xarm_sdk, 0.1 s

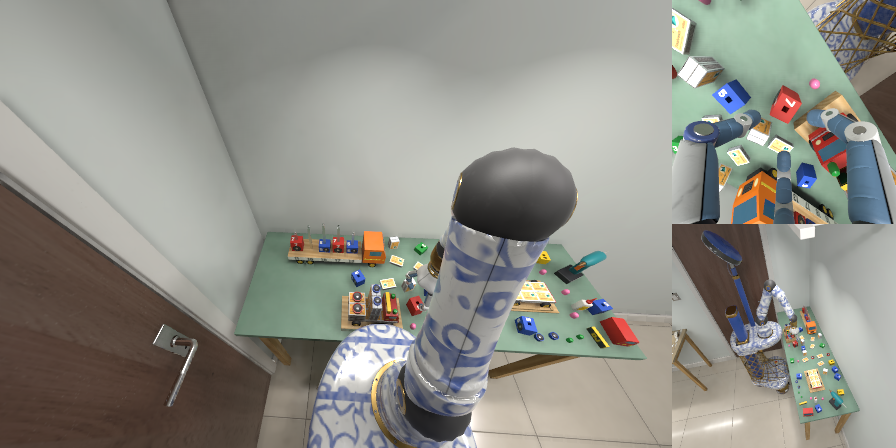R 337 -99 118, 1 0 -100, -32 95 0, 60, tips 0 -38 147, 33 19 147, -33 19 147. Base. Camera 18 156 798, 66 4 -75, 6 -100 0
arm.set_servo_cartesian([336.9, -99.1, 118.2, 180.0, 0.5, -161.3])
arm.set_gripper_position(361)
arm.move_thumb(0.0, -38.3, 146.6)
arm.move_index(33.0, 19.0, 147.0)
arm.move_middle(-33.2, 19.1, 146.8)
base.move(0.0, 0.0, 0.0)

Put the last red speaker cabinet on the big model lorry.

arm.set_servo_cartesian([335.1, -101.1, 111.0, 180.0, 0.5, -161.4])
arm.move_thumb(0.0, -38.0, 147.3)
arm.move_index(33.1, 19.2, 147.0)
arm.move_middle(-33.3, 19.2, 146.8)
base.move(0.0, 0.1, 0.0)
